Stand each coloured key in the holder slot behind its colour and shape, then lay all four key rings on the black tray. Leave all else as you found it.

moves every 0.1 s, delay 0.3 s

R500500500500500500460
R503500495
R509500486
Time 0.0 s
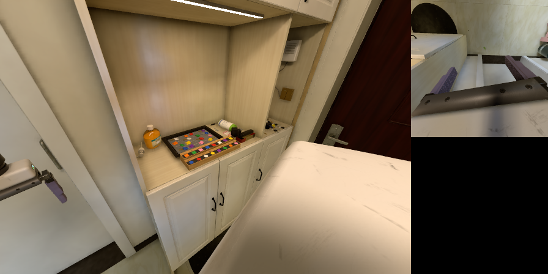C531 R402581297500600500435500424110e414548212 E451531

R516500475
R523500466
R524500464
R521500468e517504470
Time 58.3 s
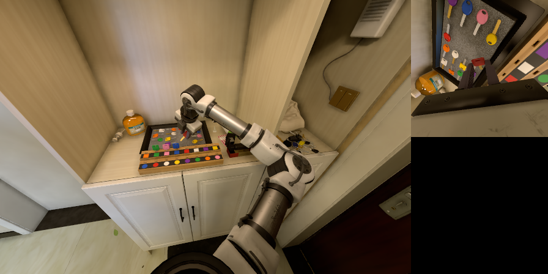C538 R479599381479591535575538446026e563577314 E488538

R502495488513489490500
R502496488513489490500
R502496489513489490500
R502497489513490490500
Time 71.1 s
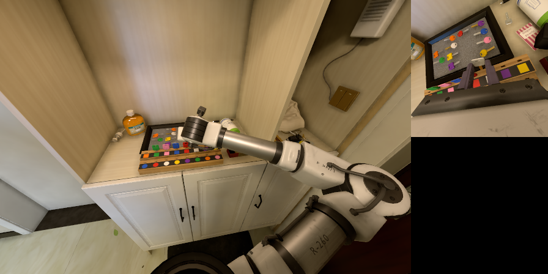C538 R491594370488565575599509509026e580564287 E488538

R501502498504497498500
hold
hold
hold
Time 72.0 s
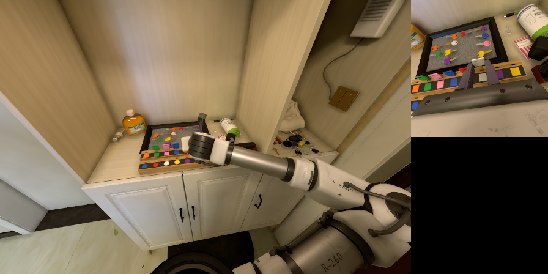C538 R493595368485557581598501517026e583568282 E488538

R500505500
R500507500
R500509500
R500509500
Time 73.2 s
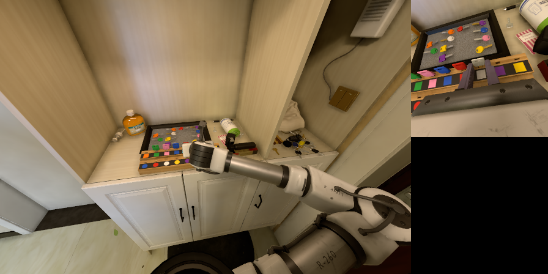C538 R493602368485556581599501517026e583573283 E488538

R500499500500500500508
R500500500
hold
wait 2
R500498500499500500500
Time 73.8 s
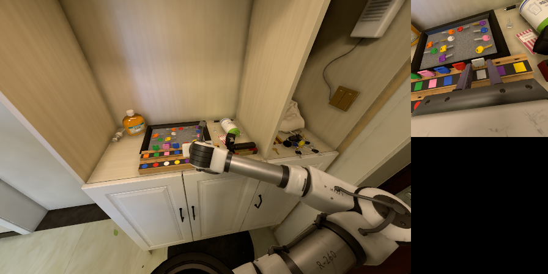C538 R493602368485556581599501517034e583573283 E488538

R500495500496500500500
R500490500493500499500
R501486501488500498500
R500482502485500497500
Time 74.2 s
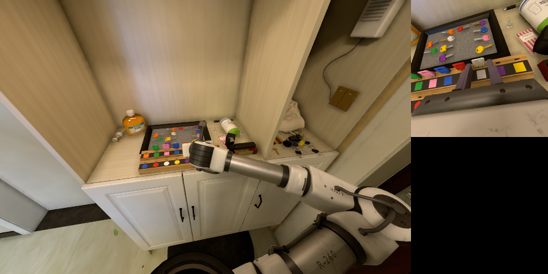C538 R492601368485558580599501517034e583571283 E488538

R499480504482500496500
R497481504483497495500
R495483505487491492500
R494488505491487489500
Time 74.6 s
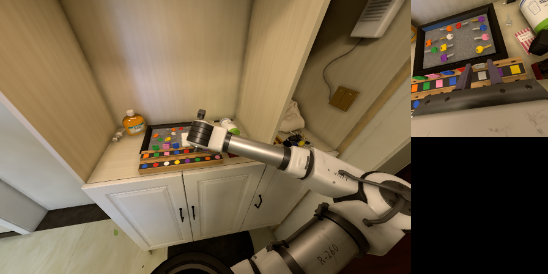C538 R493594369488573567599501517034e579560287 E488538

R493493505493486488500
R491496505493486488500
R490498505493487488500
R489501505493487488500e482501526
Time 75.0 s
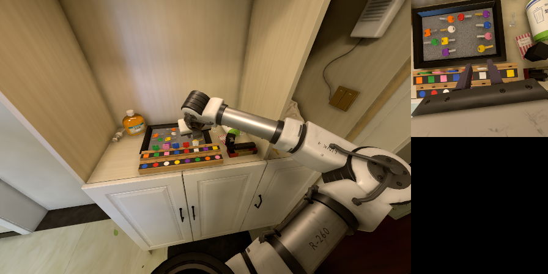C538 R490589371490584553594491532034e573552293 E488538

R488503505493486488500e481506528
R487505506492486488500e479501526
R487505505492486488500e477493522
R486506505493486488500e476493521
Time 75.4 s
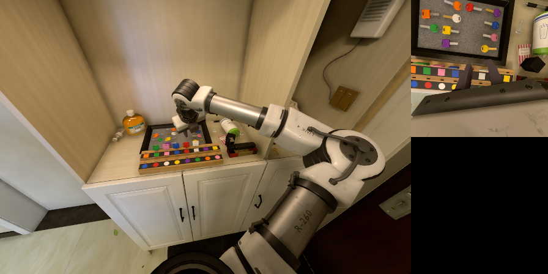C538 R486589373495590543583480551034e566551303 E488538

R486507505493486488500
R485509505493487488500
R485508505493487488500
R485508505493486488500
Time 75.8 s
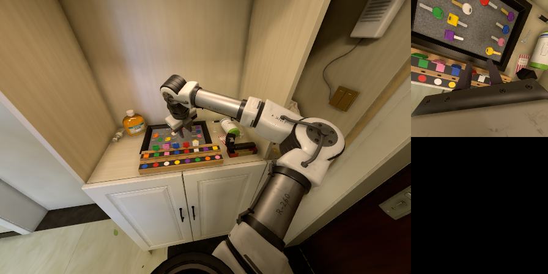C538 R480592375504594533567473569034e556549312 E488538

R485509505493486488500
R485510505493486488500
R486510505493486488500
R486510505492486488500
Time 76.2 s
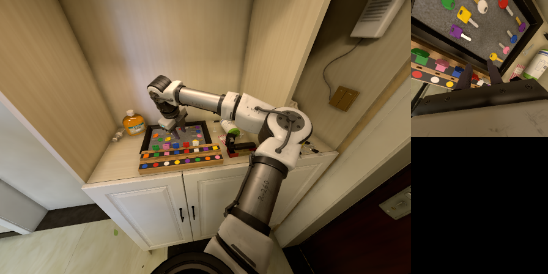C538 R474595377515596524547471583034e544547320 E488538

R486510504492486488500
R486509504493486488500
R486509504493486488500
R487509504493487488500
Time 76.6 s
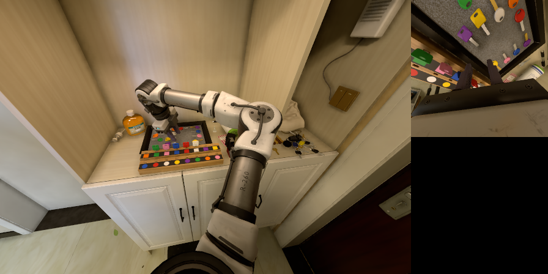C538 R468600379527595518525475594034e532547326 E488538

R488509504493487488500e470499508
R489508504493486488500e471498506
R489507503493486488500
R491507503493486489500
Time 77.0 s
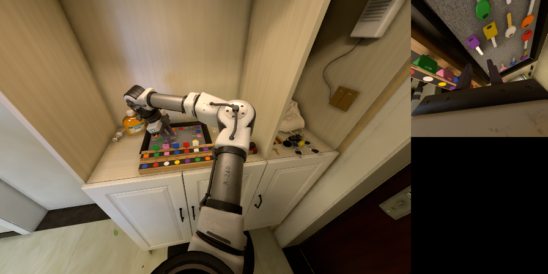C538 R463603381540590515502483599034e520548330 E488538

R492506503493487489500
R494504502494490491500
R496502501496492493500
R499501500498495496500
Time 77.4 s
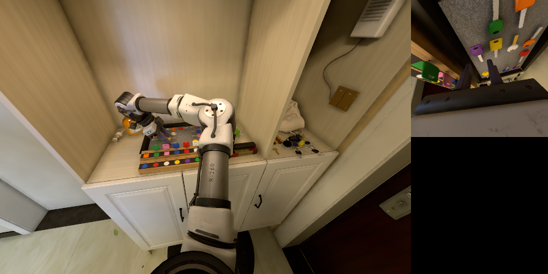C538 R459606382551584515481495598034e509549333 E488538

R500500500
hold
R499500500500500500500
hold
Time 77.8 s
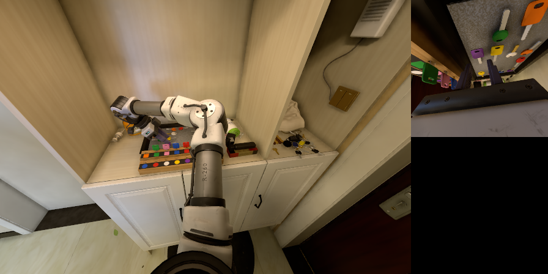C538 R458607382556581516473500596034e506549333 E488538

R500503500
R500508500500502500500
R500511500
R500511500
R500509500
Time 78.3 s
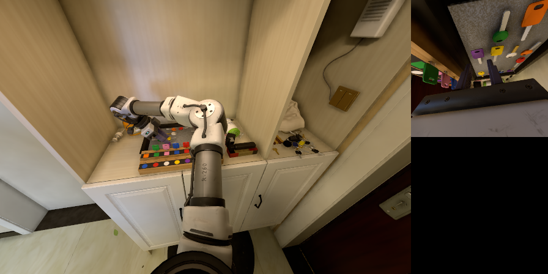C538 R458607382556581516473500596034e506550333 E488538

R500507500
hold
hold
R500500500500500500466
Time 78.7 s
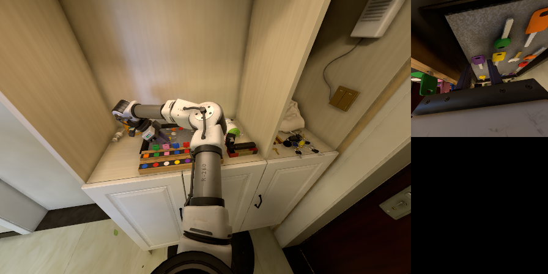C538 R458611382556581515475500597034e505552334 E488538

hold
hold
hold
hold
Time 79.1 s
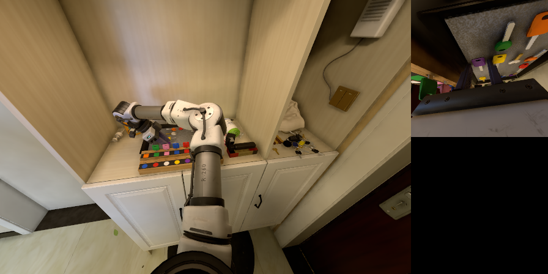C538 R458612382556581515475500597032e505552334 E488538

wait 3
R500498500
R500495500501501500500
R500493499502502502500
R501492499503504505500
R503492499505507508500
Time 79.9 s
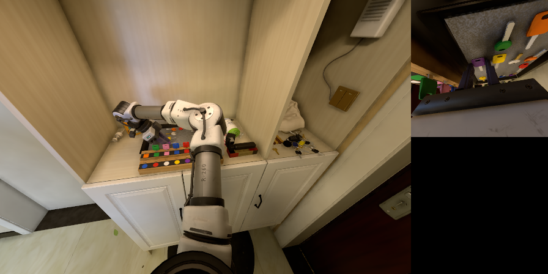C538 R458611382556581515475500597026e505552334 E488538

R506492499507509511500
R509492499508510513500
R511492498509510514500
R513491498509511514500
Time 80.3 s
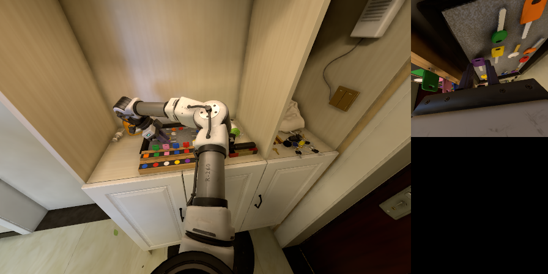C538 R459608382549586516484491598026e511550333 E488538

R514491497509511513500
R515491497508511513500
R516492497508511514500
R517492497509511514500e538505486
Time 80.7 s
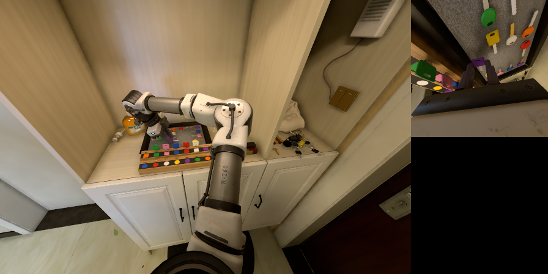C538 R464604381534591521502477597026e525547328 E488538

R518491497509511514500e539516488
R519491497509511514500e539518486
R519491497509511514500
R519492497509510513500
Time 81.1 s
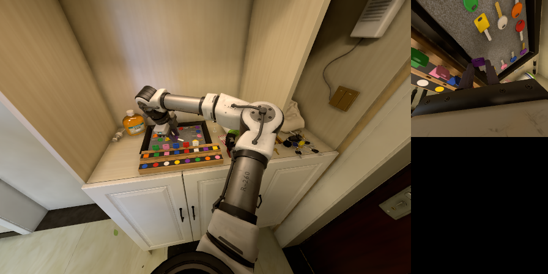C538 R471601380520594529523467592026e540549323 E488538

R519492496508510513500
R519492497508511514500
R519492497509511514500
R519493496509511514500
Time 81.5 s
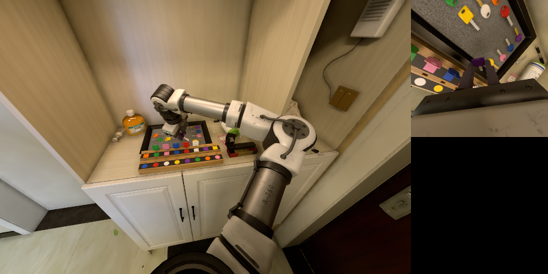C538 R478597378507592538543463582026e555553315 E488538

R519494496509511514500
R518494496509511513500
R518495496509511513500
R517496495509510514500
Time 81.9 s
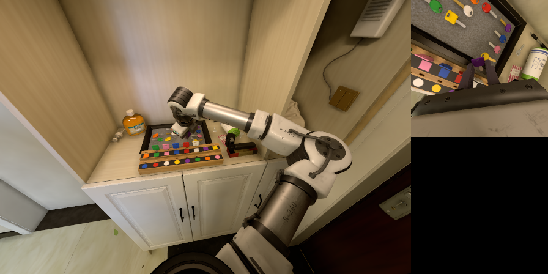C538 R486594377495587550563464569026e567558304 E488538

R517497495509510514500
R516498494509511514500
R515499494509511514500
R513500494509511514500
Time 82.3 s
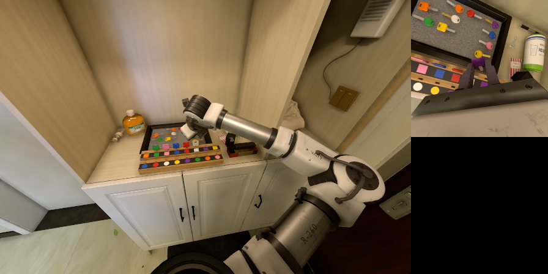C538 R493592375488578562579470554026e577566294 E488538

R512501494509511513500
R511502494509511513500
R510503494509510514500
R508504495508510513500
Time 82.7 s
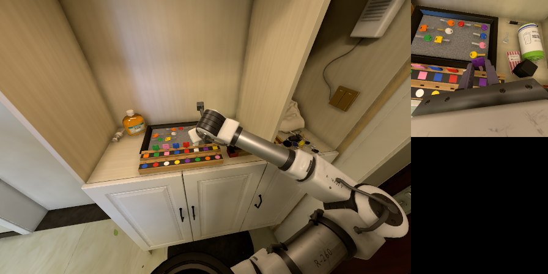C538 R499592373484566573591481537026e583576284 E488538

R506505496507509512500
R503504498506507509500
R502503499505505506500
R501501499502503503500
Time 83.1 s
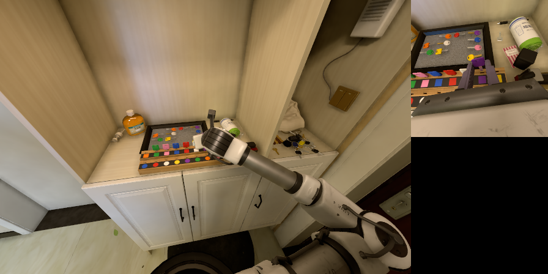C538 R503594371484554582597495522026e586589277 E488538

hold
hold
R500500500500500500500
R500501500
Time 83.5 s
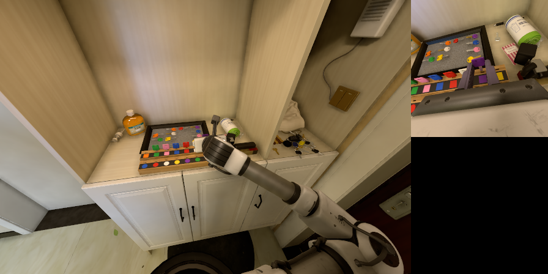C538 R503594370485550585599500517026e586593275 E488538

R499503501
R499506501500500501500
R500506501
R501504500
R500504500
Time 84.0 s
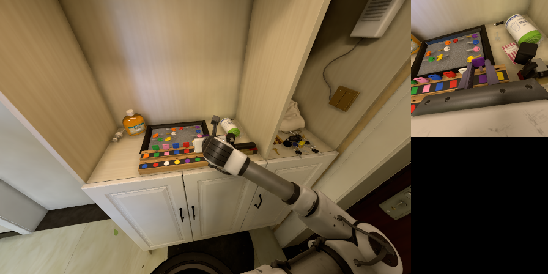C538 R503596370485550585599500517026e586594276 E488538

R500505500
R500507500
R500508500
R500509500
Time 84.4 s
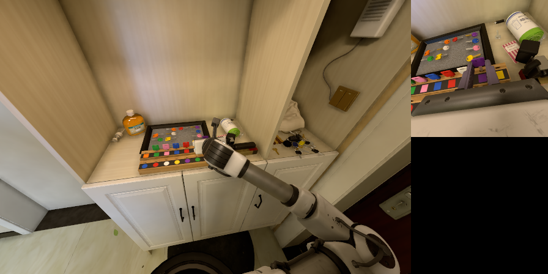C538 R503597370485550585599501517026e585596275 E488538

R500509500
R500508500
R500505500
hold
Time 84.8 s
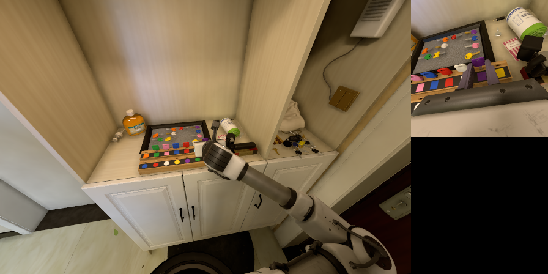C538 R503601370485550585599501517026e585599274 E488538

hold
hold
R500500500500500500510
R500500500500500500508
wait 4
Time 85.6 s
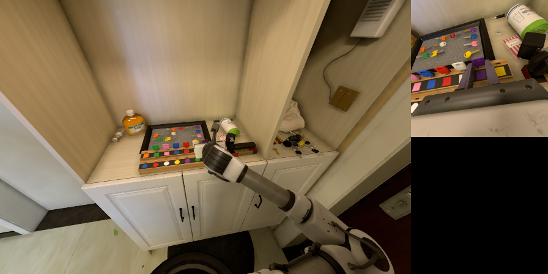C538 R503602370485550585599501517026e585600274 E488538

R500499500499500500500
R500495500496500499500
R500491500492500498500
R501486501488500498500
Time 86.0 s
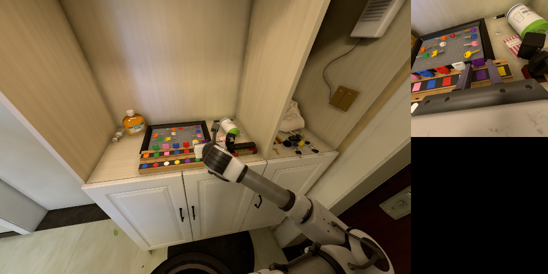C538 R503602370485550585599501517034e585600274 E488538

R500482502485500497500
R500479504482500497500
R497480505483498495500
R495484505487493491500
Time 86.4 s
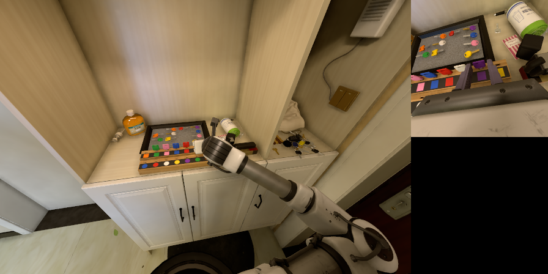C538 R503598371486561578599501517034e585588280 E488538

R492489506490489489500
R490492507492487488500
R487495507492487488500
R486498508492487488500
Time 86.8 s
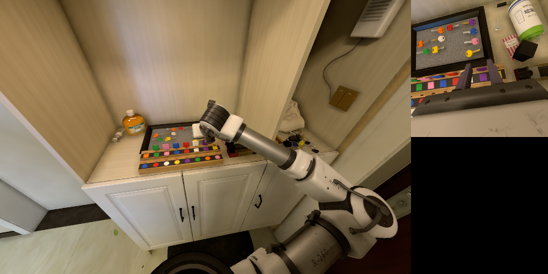C538 R502591372489577563597495524034e580573290 E488538

R485500508491487488500
R484502508492487488500
R483504508492488488500
R482506509492488488500
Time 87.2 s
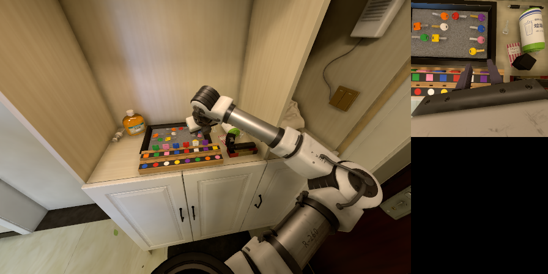C538 R496589376492585551589483542034e573564299 E488538

R481507509491488488500
R481507509491487488500
R480507509492487488500
R480508508492487488500
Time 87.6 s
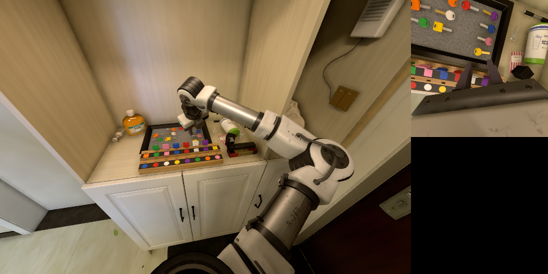C538 R489591379499592540576475560034e563558310 E488538

R480509508492487488500
R480509509492488488500
R480509509492488488500
R480509508492487488500
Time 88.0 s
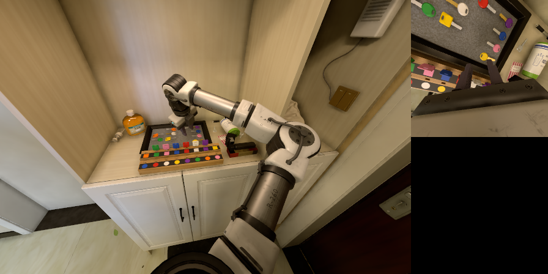C538 R480595383510596527556472578034e550555319 E488538

R480510508492487488500
R481510508492488488500
R481509508492488488500
R482509508492487488500
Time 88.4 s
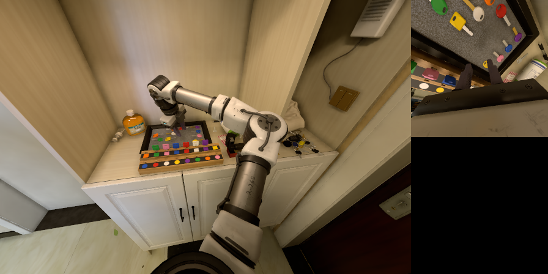C538 R473598386521596520539473588034e535553327 E488538

R482509507492487488500
R483509507491487488500
R484508507491487488500
R486508506492487488500e464497504
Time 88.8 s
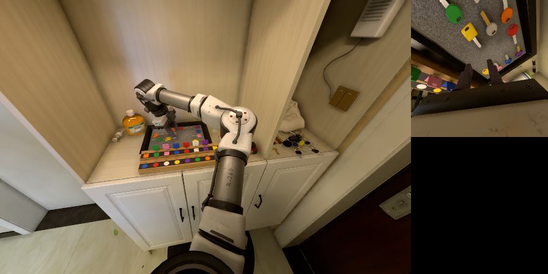C538 R465602389535593514518479596034e519554333 E488538

R488506505493488489500e468495501
R490504504493489489500e470499501
R492504503494490491500
R495503502495492493500
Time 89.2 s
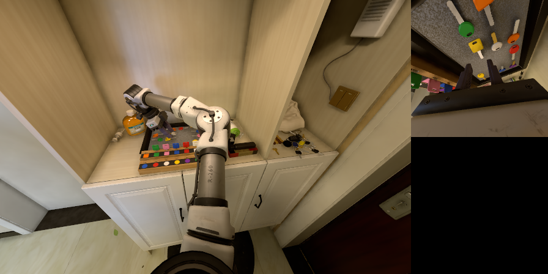C538 R459605391548587510497490599034e504554335 E488538

R498501502497495496500
R499500501
hold
hold
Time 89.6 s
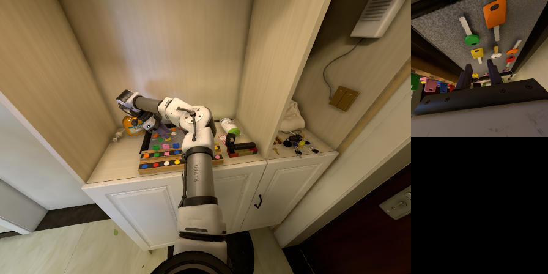C538 R456607393557582509484500599034e497555335 E488538

hold
R500506500500503500500
R500511500501505499500e494502500
R500513500e494499500
